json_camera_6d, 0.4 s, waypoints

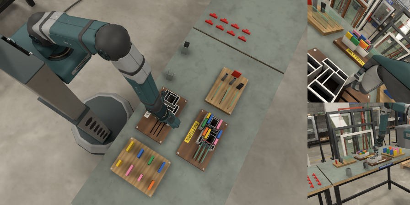R 84 106 1058, -9 25 96, 84 53 -6, 6, tips 15 30 124, 16 59 126, 6 44 63. Base. Camera 1960, 2 -33 -94
{"arm": {"position": [0.084, 0.106, 1.058], "rotation": [0.529, -0.808, 0.260, 0.844, 0.534, -0.058], "gripper": 0.006, "thumb": [0.015, 0.030, 0.124], "index": [0.016, 0.059, 0.126], "middle": [0.006, 0.044, 0.063]}, "base": [0.000, 0.000, 0.000]}

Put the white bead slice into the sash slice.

{"arm": {"position": [0.077, 0.103, 1.064], "rotation": [0.536, -0.810, 0.238, 0.844, 0.507, -0.177], "gripper": 0.000, "thumb": [0.016, 0.044, 0.120], "index": [0.018, 0.046, 0.121], "middle": [0.006, 0.044, 0.063]}, "base": [0.000, 0.000, -0.001]}
